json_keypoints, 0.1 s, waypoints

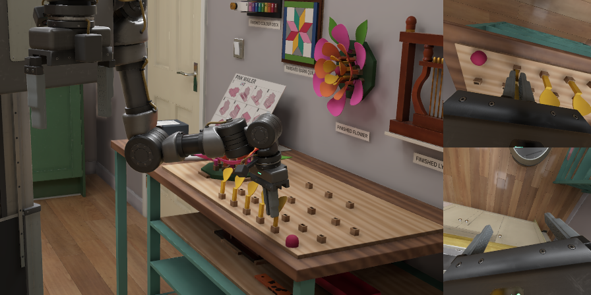R 505 -278 1260, 0 0 -100, 0 100 0, 110. L 418 430 908, 7 14 -99, -89 47 0, 9. Base. Camera 1203 -893 1432, -57 79 -23, 81 59 2
{"right": {"points": [504.6, -278.2, 1380.5, 504.5, -343.1, 1260.4, 504.6, -213.1, 1260.5]}, "left": {"points": [409.0, 413.8, 1026.9, 404.7, 436.8, 908.3, 430.4, 423.2, 908.3]}, "base": [0.0, 0.0, 0.000]}

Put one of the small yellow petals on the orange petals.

{"right": {"points": [504.8, -278.3, 1380.5, 504.8, -343.2, 1260.5, 504.8, -213.2, 1260.5]}, "left": {"points": [409.6, 418.5, 1056.5, 405.6, 441.5, 937.9, 431.0, 428.4, 937.9]}, "base": [0.8, 0.0, -0.001]}
